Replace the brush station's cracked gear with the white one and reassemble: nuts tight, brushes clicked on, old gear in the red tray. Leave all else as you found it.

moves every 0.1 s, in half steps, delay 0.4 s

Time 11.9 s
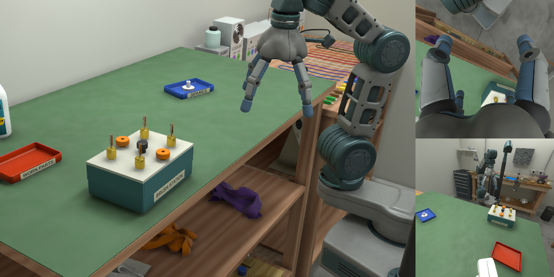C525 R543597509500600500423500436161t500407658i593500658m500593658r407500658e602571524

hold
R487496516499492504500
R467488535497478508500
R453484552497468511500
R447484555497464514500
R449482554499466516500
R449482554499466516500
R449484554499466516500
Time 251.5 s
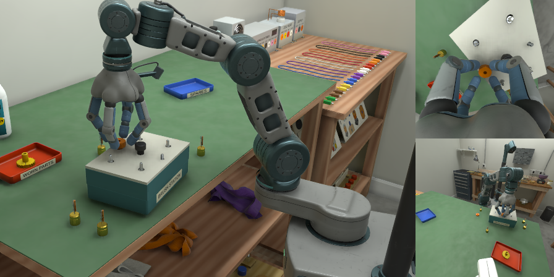C525 R457620495499600500491500400035t500473658i527500658m500527658r473500657e523578512

R500500500500388500500e494510508
R499500499500396500500
R500500500500434500500
R501500499500476500500
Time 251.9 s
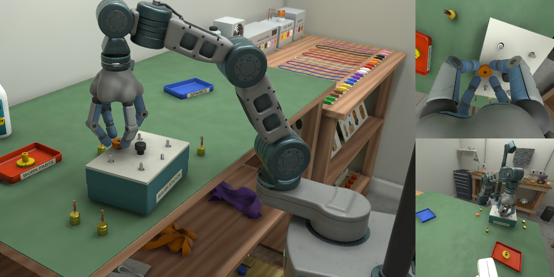C525 R456620495500600500569500427035t500473658i527500658m500527658r473500657e522579512

R500500500500496500500
hold
hold
R501506499t500506500i495500500m500494500r505500500
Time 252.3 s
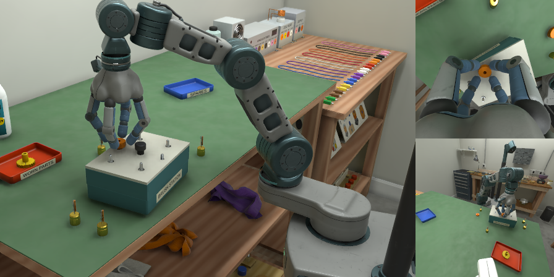C525 R456619495500600500599500488035t500473658i527500658m500527658r473500657e521580513

R501512499
R500510500t500506500i495500500m500494500r505500500
R499506501500508500500t500501500i495500500m500499500r501500500
R500506500500546500500t500508496i489500495m500488494r511500495
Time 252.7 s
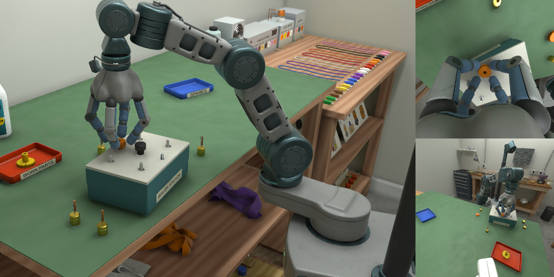C525 R456620495500600500599500490035t500473658i527500658m500527658r473500657e521580513

R500504500500588500500t500515492i479500489m500477488r522500489
R500502500499608501500t500520488i472500482m500469481r530500482
R500500500499612501500t500519490i473500483m500470482
R501500501500614500500r528500483
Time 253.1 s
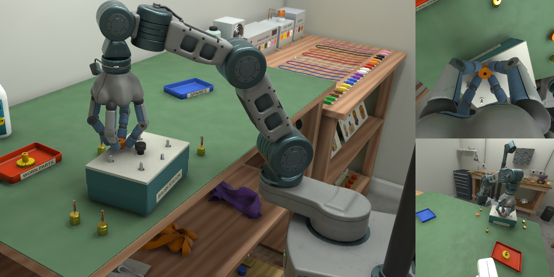C525 R456621495500600500599500488027t500478658i523500658m500523658r477500658e521580514

R501500501500614500500i474500484
R501500501500612500500
R501500501500612500500e500500497
R500500500500614500500
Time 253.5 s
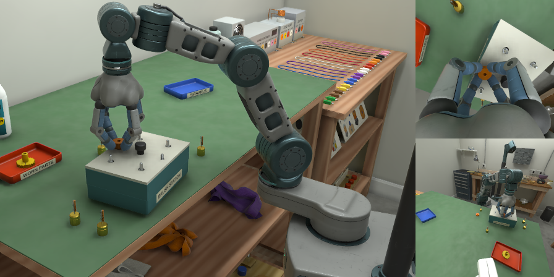C525 R456622495499600500566500425022t500480656i520500657m500521657r479500657e523579513

R501500501500614500500
R501500501500612500500
R501500501500612500500
R501500499500614500500
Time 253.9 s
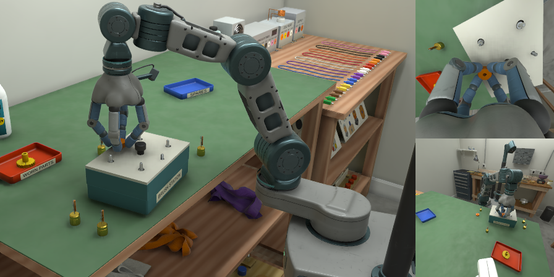C525 R457622495499600500488500401022t500480656i520500657m500521657r479500657e524578512

R501500499500614500500
R501500499500612500500
R501500499500612500500e499498496
R500500500500612500500
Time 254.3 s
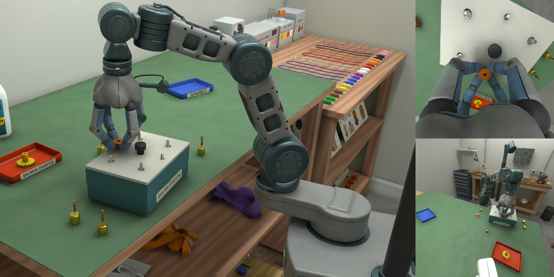C525 R457622494499600500418500442022t500480656i520500657m500521657r479500657e525577511

R500500500500612500500
R500500500500614500500
R500500500500614500500
R500500500500612500500
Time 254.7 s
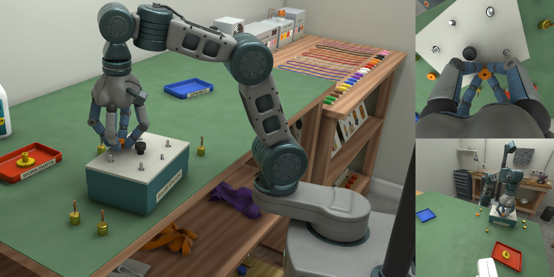C525 R457622494500600501402500522022t500480656i520500657m500521657r479500657e525576509

R500500500499612501500
R500500500500612503500t500517491i474501484m499471482r528501483
R500500500501612501500
R500500500500614500500
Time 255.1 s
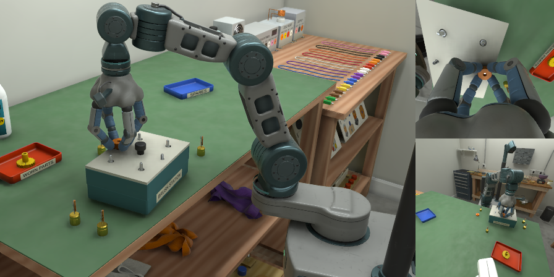C525 R456622494501600501451500587022t500480656i520500657m500521657r479500657e525576507

R500500500500614500500e500500492
R500500500500614500500
R500500500500472500500
hold
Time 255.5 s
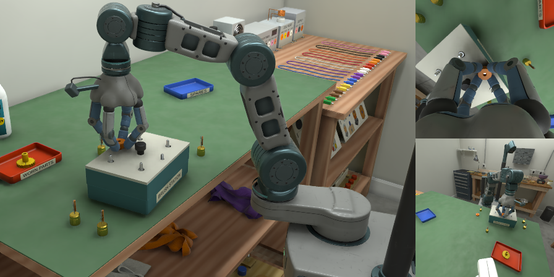C525 R456622494500600500531500595022t500480656i520500657m500521657r479500657e526575503

Ri473501484m499471483r528501483
Ri473501484m499471482r528501483
Ri473501484m499471482r528501483
Rt500511495i482501491m499480490r519501490
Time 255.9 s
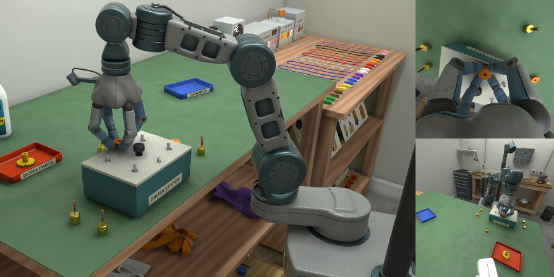C525 R456622494500600500570500572022t500480656i520500657m500521657r479500657e526575502

R500496500t500503499i496500498m500495498r505500498
R500494500t500498500i502500500m500502500r498500500
Rt500497500i503500500m500503500r497500500
Rt500495500i505500500m500505500r495500500
Rt500494500i505500500m500505500r495500500
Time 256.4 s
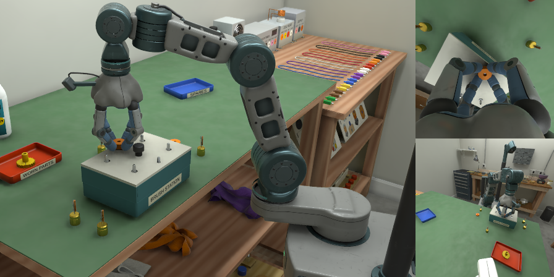C525 R456622494500600500558500581022t500480656i520500657m500521657r479500657e525575503

hold
R503490503500496500500t500493500i507500500m500506500r493500500
R506462509500486503500m500505500r493500500
R513444518499468504500m500504500
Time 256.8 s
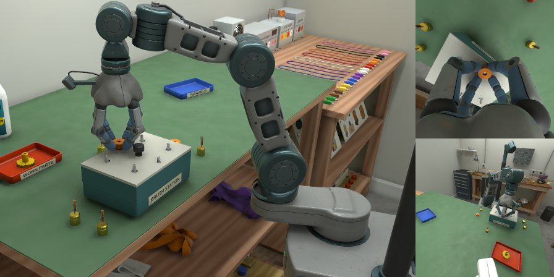C525 R456621494500600500558500582030t500476657i524500657m500525657r476500657e525575503

R524454538499438501500
R535476558500416497500
R546494575501406496500
R555506586501404499500
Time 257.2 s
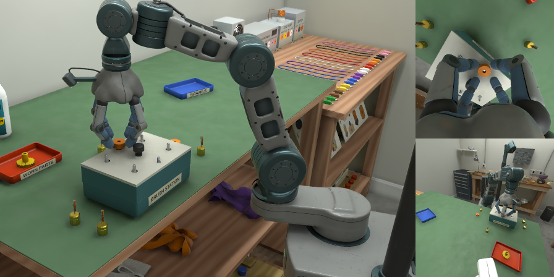C525 R457618495499600500554500584044t500468657i531500657m500531658r469500657e525575503

R556516591500404500500
R555522586499404499500
R546530572499404499500
R538540561500402500500
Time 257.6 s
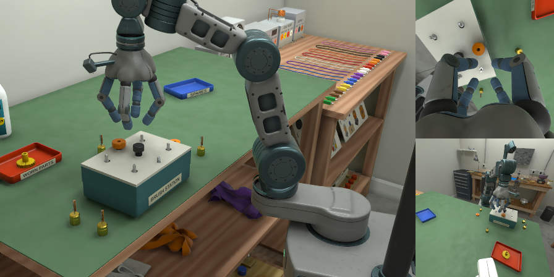C525 R464612506500600500501500600047t500467657i533500657m500533658r466500657e531574510

R537560557501402499500
R537578557501404499500
R535584555500404500500
R531572548500416500500
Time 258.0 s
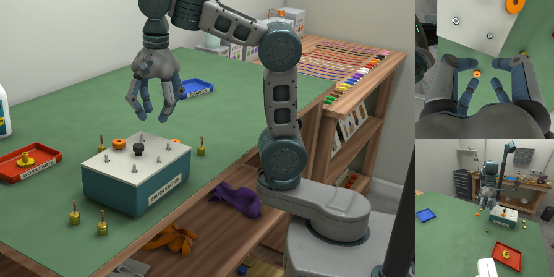C525 R475616524500600499435501576047t500467657i533500657m500533658r466500657e544572522

R518540530500452500500
R506512509500484500500
hold
hold
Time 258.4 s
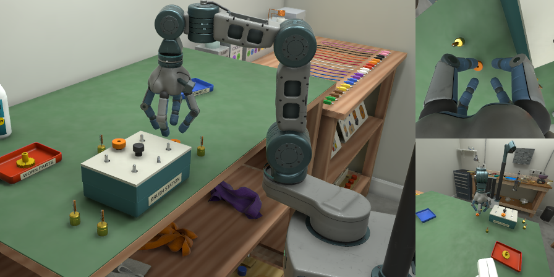C525 R483632536500600500401500515047t500467657i533500657m500533658r466500657e554571529

hold
hold
hold
hold
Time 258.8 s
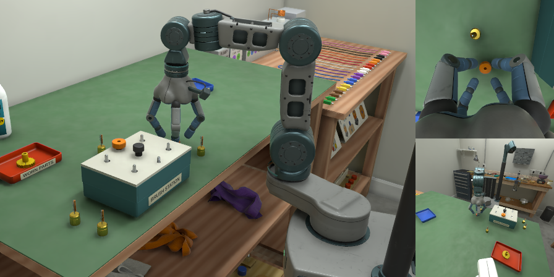C525 R485637540500600500400500492047t500467657i533500657m500533658r466500657e557571531

R500516500t500504501i496500501m500495500r504500501
R500532500
R499530501t500504500i495500500m500495500r504500500
R499518501t500506500i494500500m500495500r506500500
R500508500t500506500i494500500m500495500r506500500
Rt500505500i494500500m500495500r505500500
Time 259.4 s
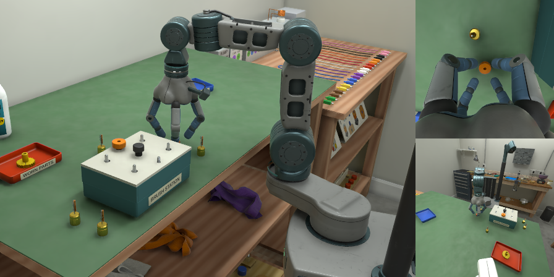C525 R485638540500600500400500493045t500468657i532500657m500532658r467500657e556571531

Rt500506500i494500500m500495500r506500500
Rt500506500i494500500m500495500r506500500
Rt500500499i499500500m500499500r506500500
Rt500504498i493500497m500493497r506500497
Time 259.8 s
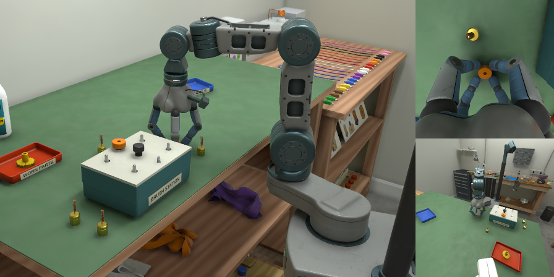C525 R485643540501600500400501493032t500475658i525500658m500526658r473500658e556571532

Rt500510495i485500492m500485492r514500492
Rt500516493i477500487m500477488r521500488
Rt500515493i476500487m500477488r522500488
Rt500515492
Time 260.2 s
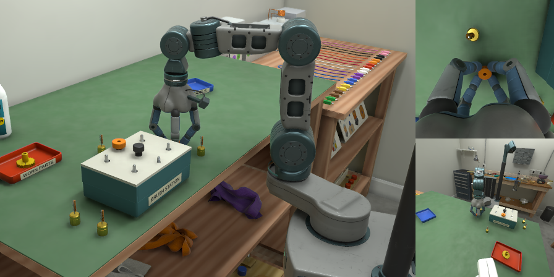C525 R485643540500600500400500493026t500478658i522500659m500523658r477500659e556571532

R500494497500496500500
R499460487500472500500t500514493
R497422475500444500500
R496412453500420500500
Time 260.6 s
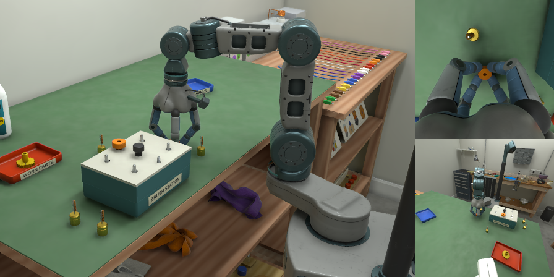C525 R485643540500600500400500493023t500480657i520500657m500521657r479500657e556571532

R495420438500404500500
R493428428500398500500
R493436422500398500500
R493448411500398500500
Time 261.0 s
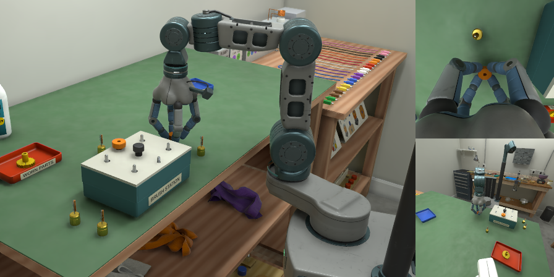C525 R485634537500600500404500473022t500480657i520500657m500521657r479500657e556571531

R490462405500396500500
R490472400500398497500
R490478400500398497500
R492486398500398500500
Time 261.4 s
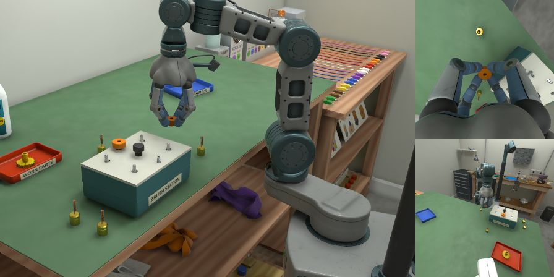C525 R484619523500600500446500416022t500480657i520500657m500521657r479500657e554571528

R492492401499400501500
R492502415499400501500
R493514434500398500500
R496528459499398499500
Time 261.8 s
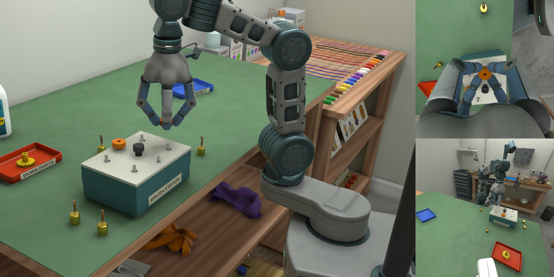C525 R482612502500600501519500402022t500480657i520500657m500521657r479500657e546572522

R500534480499406499500
R500524494499442501500
R500508500499478501500
hold
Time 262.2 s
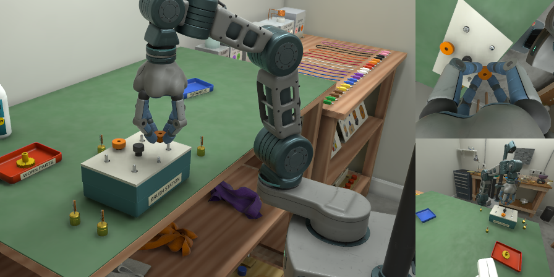C525 R480612483500600501581501442022t500480657i520500657m500521657r479500657e540573515

hold
hold
hold
R500500500
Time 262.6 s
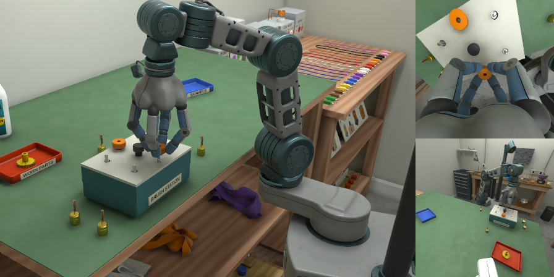C525 R480617481500600500599500484022t500480657i520500657m500521657r479500657e540573515

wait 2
R500502500
R499506499
R500512500m501477487
R500516500
R501510501
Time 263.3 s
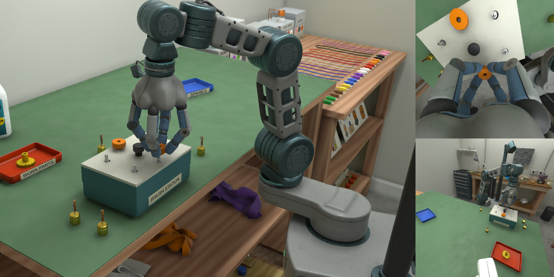C525 R480617481500600500599500484022t500480657i520500657m500521657r479500657e540573515

R500504500
hold
hold
R500504500i477501487m501477488
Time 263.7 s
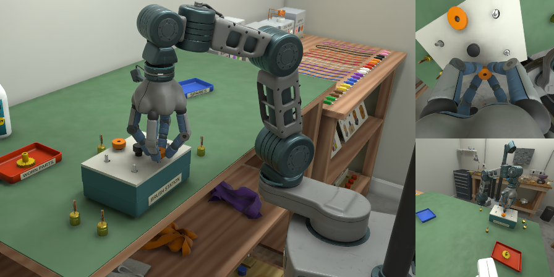C525 R480619481500600500599500484022t500480657i520500657m500521657r479500657e540573515

R500508500500496500500
R500508500500468500500
R500502500500450500500i477501487m501477487
R500500500500500500500i477501487m501477487
R501500499500568500500i477501487m501477487r521501488
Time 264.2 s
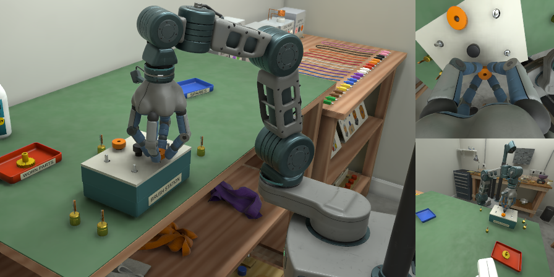C525 R480620481500600500599500484022t500480657i520500657m500521657r479500657e540573516

R501500499500604500500m501477488r522501488
R501500499500612500500m501478488
R501500499500614500500t500513494m501477488e499500501
R501500499500614500500m501477488
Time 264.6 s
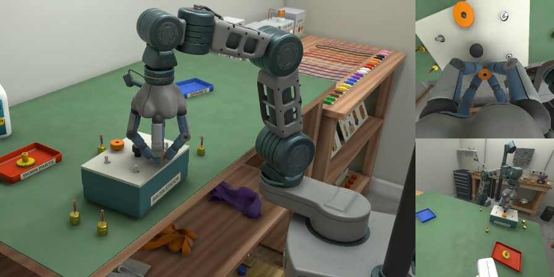C525 R480621481500600500600500497022t500480657i520500657m500521657r479500657e540573516

R501500499500612500500m501478488
R501500499500612500500m501477488
R501500499500612500500i477501487m501478488r521501488
R501500499499614499500i477501487m501478488r521501488
